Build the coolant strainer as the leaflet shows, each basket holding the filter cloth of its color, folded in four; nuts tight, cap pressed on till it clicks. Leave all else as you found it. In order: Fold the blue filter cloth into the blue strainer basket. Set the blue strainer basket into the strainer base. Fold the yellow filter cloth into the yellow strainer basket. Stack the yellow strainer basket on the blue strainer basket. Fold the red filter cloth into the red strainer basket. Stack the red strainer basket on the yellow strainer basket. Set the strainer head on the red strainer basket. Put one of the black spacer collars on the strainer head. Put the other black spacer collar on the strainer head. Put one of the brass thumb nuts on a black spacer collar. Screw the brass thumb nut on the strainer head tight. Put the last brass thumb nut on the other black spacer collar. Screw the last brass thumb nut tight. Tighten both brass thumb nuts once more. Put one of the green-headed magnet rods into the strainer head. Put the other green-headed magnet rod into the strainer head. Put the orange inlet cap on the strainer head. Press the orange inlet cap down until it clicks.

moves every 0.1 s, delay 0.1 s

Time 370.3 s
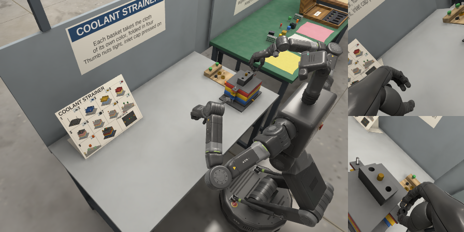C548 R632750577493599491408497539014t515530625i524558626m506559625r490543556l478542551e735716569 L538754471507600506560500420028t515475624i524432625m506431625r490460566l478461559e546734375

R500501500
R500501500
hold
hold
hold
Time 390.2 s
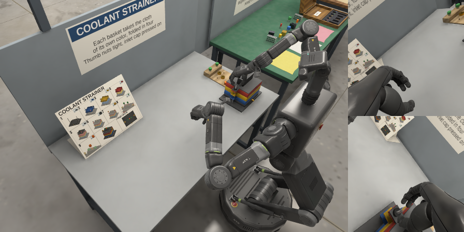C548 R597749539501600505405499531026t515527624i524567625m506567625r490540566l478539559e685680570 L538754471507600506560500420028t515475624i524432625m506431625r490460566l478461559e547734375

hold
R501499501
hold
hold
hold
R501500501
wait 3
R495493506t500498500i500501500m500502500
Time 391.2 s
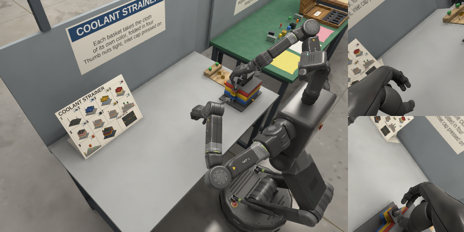C548 R597748539501600505405499531026t515527624i524567625m506567625r490540566l478539559e686679569 L538754471507600506560500420028t515475624i524432625m506431625r490460566l478461559e546734375

R489487512t500497500i500502500m500503500
R484486517t500497500i500503500
R483489518
R483494520499498500500t500498500i500502500m500502500
R483497524499495500500t500498500i500502500m500502500e496508505
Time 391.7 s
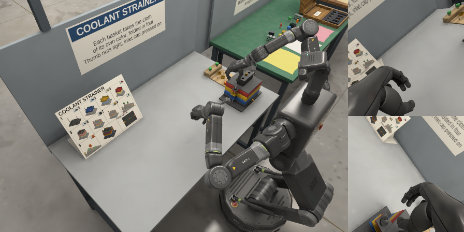C548 R590743545501600505405499531032t515524625i524570625m506570625r490540566l478539559e684680569 L538754471507600506560500420028t515475624i524432625m506431625r490460566l478461559e546734375

R483499530498493501500t500498500e498512507
R484500534498492501500t500498500i500502500m500502500e498514508
R486501538498492501500t500498500i500502500
R488501541499491501500t500498500i500502500m500502500
R491502541499491500500t500498500i500502500m500502500
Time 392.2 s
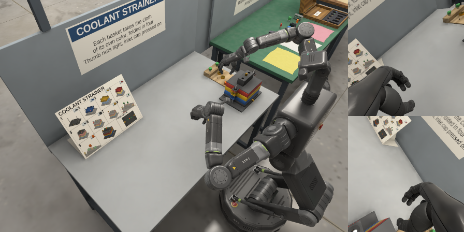C548 R582744561500600501402500519037t515521624i524573625m506573625r490540566l478539559e683686572 L538754471507600506560500420028t515475624i524432625m506431625r490460566l478461559e547734375

R495503539499491500500
R500506537499492500500
R505510536500494501500
R510516536500495501500e507518507
R512522536500496500500e508518506
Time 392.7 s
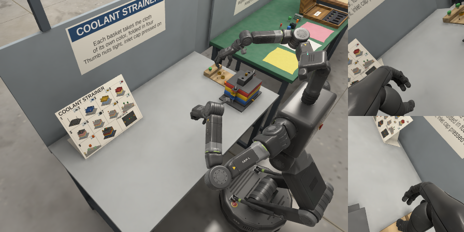C548 R581747580500600500400500506040t514519624i524575625m506575625r490540566l478539559e683696577 L538754471507600506560500420028t515475624i524432625m506431625r490460566l478461559e547734375

R513527535500496500500e508520506
R514529533500496500500
R513529529500496501500
R512529525501496500500
R510527519501496500500
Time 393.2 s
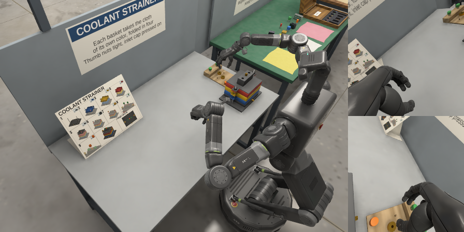C548 R587761596500600499400500499040t514519624i524575625m506575625r490540566l478539559e686707580 L538754471507600506560500420028t515475624i524432625m506431625r490460566l478461559e547734375

R508525514500497500500
R506525510500497500500
R504525508e499513501
R503524507501498501500e498511501
R503523505500498501500e497510501
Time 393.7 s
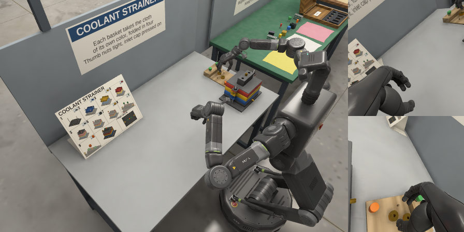C548 R590774602500600500400500494040t514519624i524575625m506575625r490540566l478539559e686715581 L538754471507600506560500420028t515475624i524432625m506431625r490460566l478461559e547734375

R503515502500498500500e499506500
Re500504500
hold
R501499499
hold
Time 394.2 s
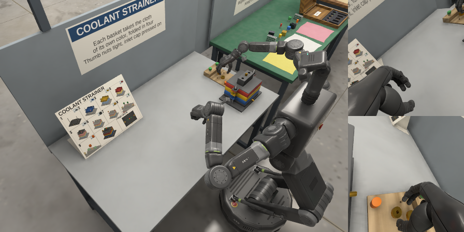C548 R590780603500600500400500492040t514519624i524575625m506575625r490540566l478539559e686718581 L538754471507600506560500420028t515475624i524432625m506431625r490460566l478461559e547734375

R500501500
R499505499
R499509499
R500511499
R501512500
R501513500
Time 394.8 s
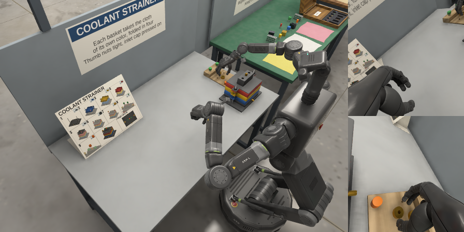C548 R590783603500600500400500492040t514519624i524575625m506575625r490540566l478539559e685720581 L538754471507600506560500420028t515475624i524432625m506431625r490460566l478461559e547734375

R501512500
R501510499
R501508499
R500505500
R500502500
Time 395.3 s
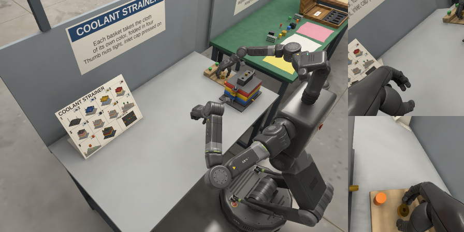C548 R590789603500600500400500492040t514519624i524575625m506575625r490540566l478539559e684723581 L538754471507600506560500420028t515475624i524432625m506431625r490460566l478461559e547734375

hold
hold
R501501499t500504500i500497500m500497500
R502500498t500506500i500495500m500495500
Rm500495500
R501500499t501506500i500495500m500495500
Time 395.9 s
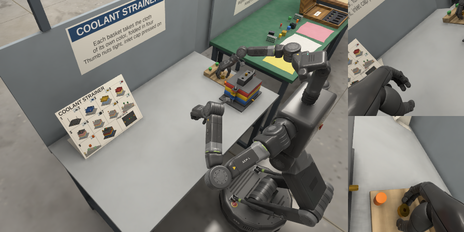C548 R590789603500600500400500492035t514521625i524571625m506571625r490540566l478539559e684723581 L538754471507600506560500420028t515475624i524432625m506431625r490460566l478461559e547734375

Rt501505500i500495500m500495500
Rt500505500i500495500m500495500
Rt500506500i500495500m500495500
Rt500506500i500495500m500495500
Rt500502500i500499500m500497500
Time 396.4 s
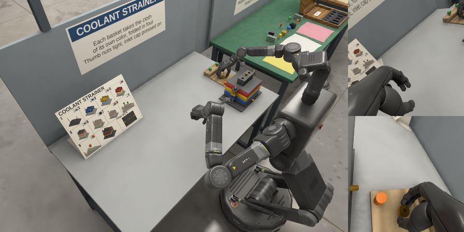C548 R590789603500600500400500492025t515525625i524565626m506565626r490540566l478539559e684723581 L538754471507600506560500420028t515475624i524432625m506431625r490460566l478461559e547734375

Rt501515496i499494498m500494497r500500499
Rt503528490i498488496m500489494r500500497l501500498
Rt504538484i497483494m499484492
Rt504535485r500500497l501500497
R501499499t504535485i497481493m499483493r500500497
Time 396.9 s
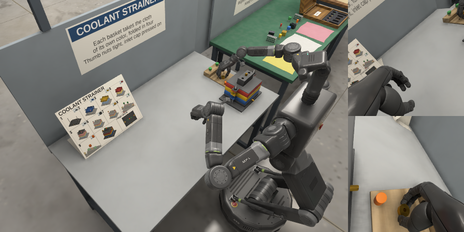C548 R590789603500600500400500492020t515528624i524564625m506563625r490540563l479539557e684723581 L538754471507600506560500420028t515475624i524432625m506431625r490460566l478461559e547734375

R501497499l500500498
R501494500r500500497l500500498
R501490501
R501487501m500483492r500500497l500501498e500491500
R501484501
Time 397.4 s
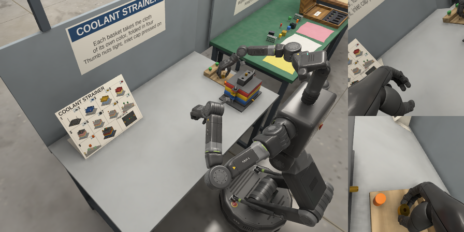C548 R590787603500600500400500492020t515529624i524564625m505563625r491540559l479540554e685723581 L538754471507600506560500420028t515475624i524432625m506431625r490460566l478461559e547734375

R501480501r499501498l500501498
R502477501
R502473501
R502470501r500501499l500501499
R501467501
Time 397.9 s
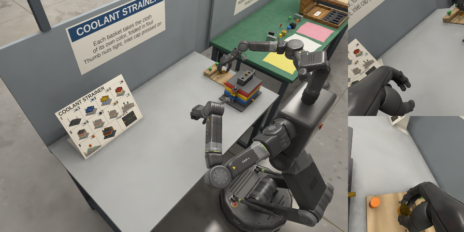C548 R590777604500600500400500492020t515529624i524564625m505563625r490541557l478541552e685718581 L538754471507600506560500420028t515475624i524432625m506431625r490460566l478461559e547734375

R501467501
R501474501r500502499l500500499e501487498
R501485500
hold
hold
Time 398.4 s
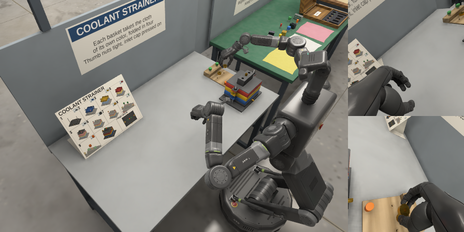C548 R590766604500600500400500492020t515529624i524564625m505563625r490543556l478542551e686712581 L538754471507600506560500420028t515475624i524432625m506431625r490460566l478461559e547734375

hold
hold
hold
R501498499
R501498498
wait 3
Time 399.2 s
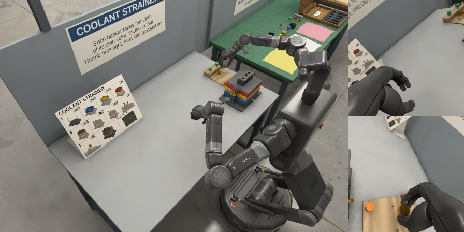C548 R590766604500600500400500492020t515529624i524564625m505563625r490543556l478542551e686712581 L538754471507600506560500420028t515475624i524432625m506431625r490460566l478461559e547734375

R504490500500498500500
R506481500500497500500
R508475500500496500500
R510476499500495500500
R511478499500495500500
R512480498500494500500
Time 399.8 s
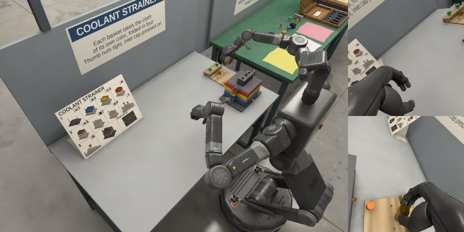C548 R593758604500600500401500486020t515529624i524564625m505563625r490543556l478542551e688710581 L538754471507600506560500420028t515475624i524432625m506431625r490460566l478461559e547733375

R513482497500492500500
R516483495500489500500
R520484494500487500500
R523484491500486500500e513496499
R526485490500486500500e515496499
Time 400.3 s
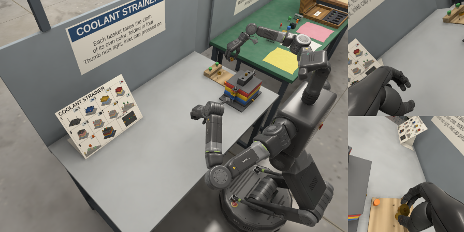C548 R600750603500600500404500471020t515529624i524564625m505563625r490543556l478542551e692709581 L538754471507600506560500420028t515475624i524432625m506431625r490460566l478461559e547734375

R528486488500486500500e517497499
R528488486499485500500e517500499
R527489484499485500500e516500499
R525493484500485500500e514500499
R523497483500485500500
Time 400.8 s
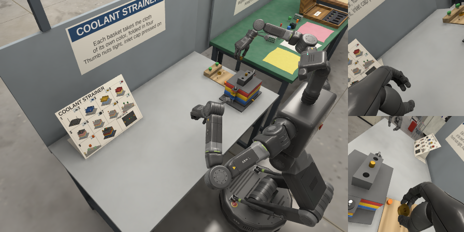C548 R612743597499600500414499448020t515529624i524564625m505563625r490543556l478542551e700708580 L538754471507600506560500420028t515475624i524432625m506431625r490460566l478461559e547734375

R520498483500484500500
R517499484500485499500
R516500484500485499500
R515500485500486500500
R515500486499487500500
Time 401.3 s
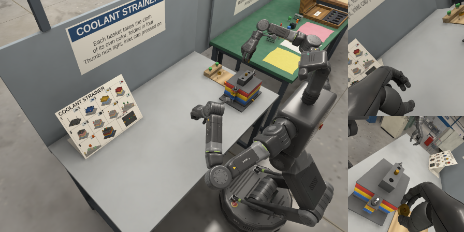C548 R622743589500600501431500428020t515529624i524564625m505563625r490543556l478542551e706709579 L538754471507600506560500420028t515475624i524432625m506431625r490460566l478461559e547734375

R514500486499488500500
R512502487500489500500
R511503488500489500500
R510503489500489499500
R510502490500490499500
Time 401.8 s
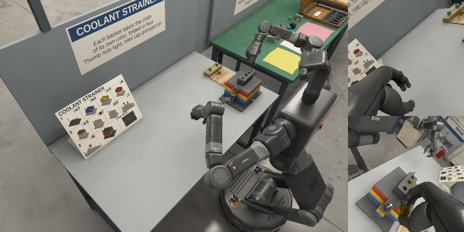C548 R628744582499600500447500415020t515529624i524564625m505563625r490543556l478542551e709711579 L538754471507600506560500420028t515475624i524432625m506431625r490460566l478461559e547734375

R509503490500491500500e503499499
R508503490499492500500e503498499
R505502493500494500500
Rt504534486i497480492
R501499500500500500500
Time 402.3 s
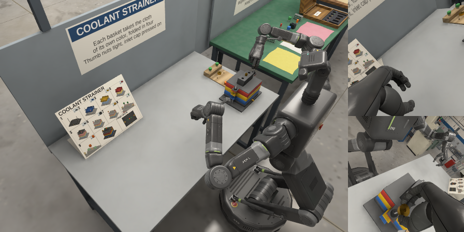C548 R632746577500600500460500408020t515529624i524564625m505563625r490543556l478542551e710711579 L538754471507600506560500420028t515475624i524432625m506431625r490460566l478461559e547734375

hold
hold
R500502499
R500505499
R500507499
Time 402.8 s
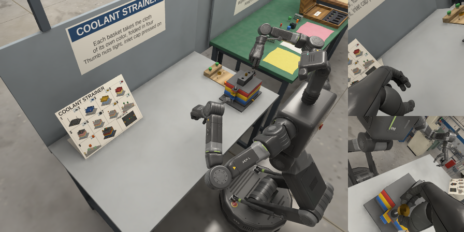C548 R632746577500600500460500408020t515528624i523564625m505563625r490543556l478542551e710711579 L538754471507600506560500420028t515475624i524432625m506431625r490460566l478461559e547734375

R501507499
R501505500
R500504500
R500503500
R500503499
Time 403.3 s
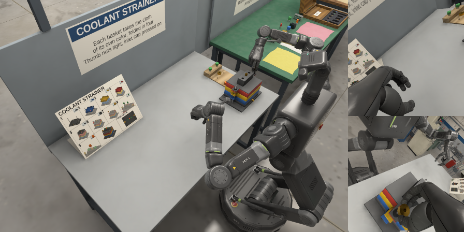C548 R632750577500600500460500408020t515528624i523564625m505563625r490543556l478542551e710712579 L538754471507600506560500420028t515475624i524432625m506431625r490460566l478461559e546734375

R501502499
R501503500
hold
R500501500
R500501500
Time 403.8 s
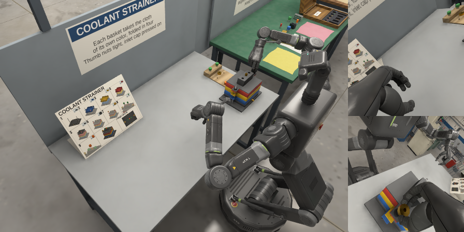C548 R632751577500600500460500408020t515529624i524564625m505563625r490543556l478542551e711713579 L538754471507600506560500420028t515475624i524432625m506431625r490460566l478461559e547734375

hold
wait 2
R501500500
R501501500
R501502500
hold
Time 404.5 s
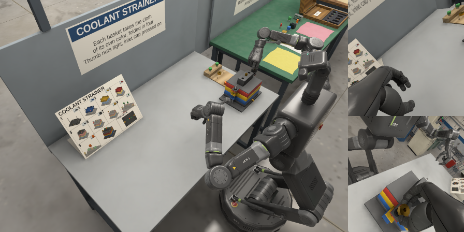C548 R632752577500600500460500408020t515529624i524564625m505563625r490543556l478542551e711713579 L538754471507600506560500420028t515475624i524432625m506431625r490460566l478461559e547734375

hold
R500500500
hold
hold
hold
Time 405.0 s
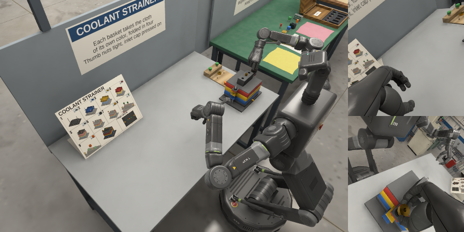C548 R632753577500600500460500408020t515529624i524564625m505563625r490543556l478542551e711713579 L538754471507600506560500420028t515475624i524432625m506431625r490460566l478461559e547734375

hold
hold
R501500500
R501501500
R501502500
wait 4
R500500500
R500501500
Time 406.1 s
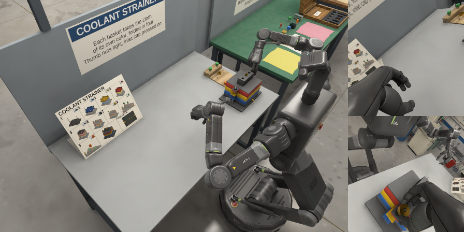C548 R632753577500600500460500408020t515529624i524564625m505563625r490543556l478542551e711714579 L538754471507600506560500420028t515475624i524432625m506431625r490460566l478461559e547734375

R501502500
hold
hold
R501501501500507500500t506546475i496473488m499477487
R501501501500515500500t507549472i496471487m499475486
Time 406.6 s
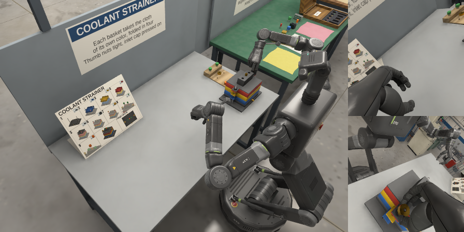C548 R632754577500600500460500408020t515529624i524564625m506563625r490543556l478542551e711714579 L538754471507600506560500420028t515475624i524432625m506431625r490460566l478461559e547734375

R501501500500519500500t507549471i495471486
R502501500500520500500
R501500500500520500500t510550471
R501500501500520500500t513549471
R500500501500520500500m497474485
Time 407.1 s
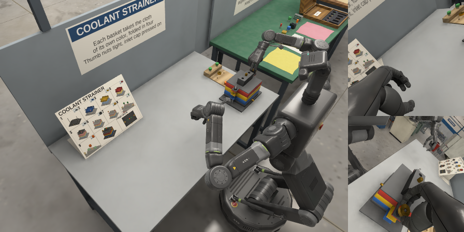C548 R633754577500600500433500426018t508530624i525561625m507563625r490543556l478542551e718715577 L538754471507600506560500420028t515475624i524432625m506431625r490460566l478461559e547734375

R500500501500520500500e516500492
R501500501500520500500t516549471m497473485
R501500500500520500500
R501501500500520500500t517549471
R501500500500519500500
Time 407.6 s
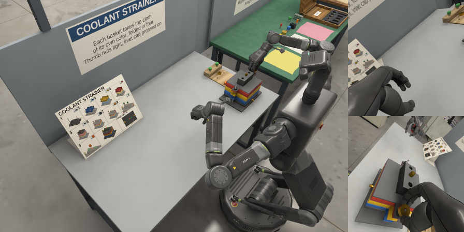C548 R632754577500600500412500452018t509529624i525561625m507563625r490543556l478542551e726716574 L538754471507600506560500420028t515475624i524432625m506431625r490460566l478461559e547733375

R501500500500520500500t517550470
R501501500500520500500
R501501499500520500500
R501501499500519500500
R501501498500519500500
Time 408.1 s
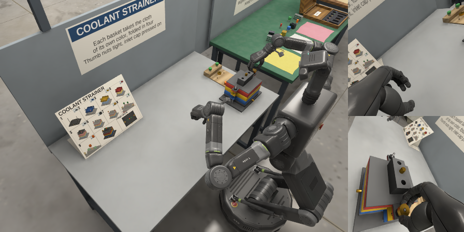C548 R632754577499600500401499484018t513529624i525562625m507562625r490543556l478542551e731717571 L538754471507600506560500420028t515475624i524432625m506431625r490460566l478461559e547733375

R501501498500520500500
R501501498499520500500t514550469i494471485m498475485
R501501498499519499500
R501501498500519499500
R501501497500519500500
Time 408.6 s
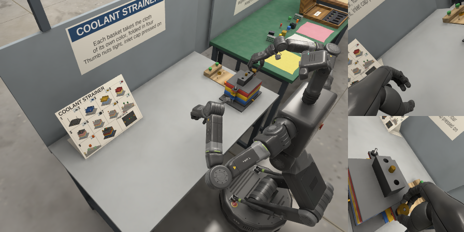C548 R632754578500600500401500517018t518529624i524564625m506561624r490543556l478542551e734717570 L538754471507600506560500420028t515475624i524432625m506431625r490460566l478461559e547733375

R500500496500520500500t505549471i495468485m500478488
R500500494499520500500e497495501 Le500500499
R499500494500520500500t497547472m500482489
R499500495500518500500
R498500495500512499500t495545473i497466484m501483490
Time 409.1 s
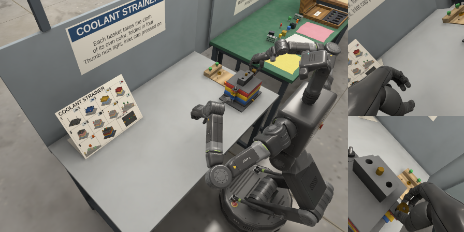C548 R633754578499600501413499549014t527532623i522566626m504557623r490543556l478542551e733716570 L538754472507600506560500420028t515475624i524432625m506431625r490460566l478461559e547733375

hold
Rt493546473i496467484m499483490
hold
Rt492547472
Rt496526490i497482494m499491495
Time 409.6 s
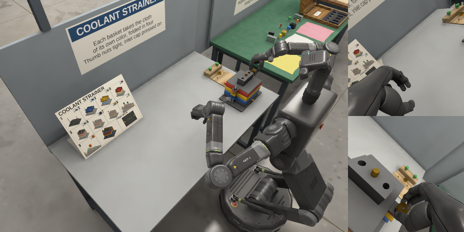C548 R633754578499600501417499556016t527531624i525565626m507558624r490543556l478542551e732715571 L538754472507600505560500420028t515475624i524432625m506431625r490460566l478461559e547733375

Rt501500500i499500500m500499500
Rt503500500i499501500m500499500
Rt503499499i499502500m501500499
Rt502499499i500502500m501500499
Rt501499499i500502500m501501499
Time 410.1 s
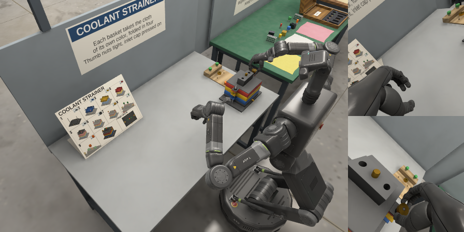C548 R633754578499600501417499556022t527527624i524568626m506561624r490543556l478542551e732715571 L538754472507600505560500420028t515475624i524432625m506431625r490460566l478461559e547733375

Rt496494500i500506500m500507500r500498504l500499503
Rt492496501i500504500m500508500r500499504
Rt491497501i500501500m500508501r500498507l501498506
Rt492500501i500498500m500504501
Rt495501500m500500501r500500504l500500503
